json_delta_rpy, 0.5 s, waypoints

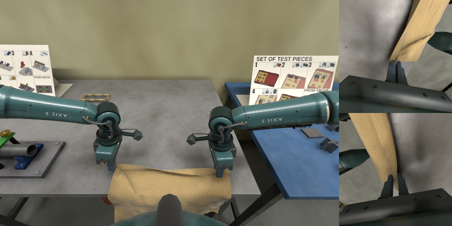R 358 -166 856, -18 -13 -97, 98 -3 -18, 13. L 375 200 858, -18 14 -97, -98 -2 18, 3. Base. Head 0 41. Camera 113 0 1334, 75 0 -66, 0 -100 0

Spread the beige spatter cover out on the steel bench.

{"right": {"position": {"x": 88.8, "y": -1.4, "z": -5.1}, "rotation": {"roll": -0.1, "pitch": -5.6, "yaw": 0.9}, "grip": 0.06}, "left": {"position": {"x": 89.7, "y": 0.6, "z": -4.3}, "rotation": {"roll": 0.2, "pitch": -5.4, "yaw": -0.7}, "grip": 0.00}, "base": {"forward": -0.1, "left": 0.2, "turn_left": 0.0}}
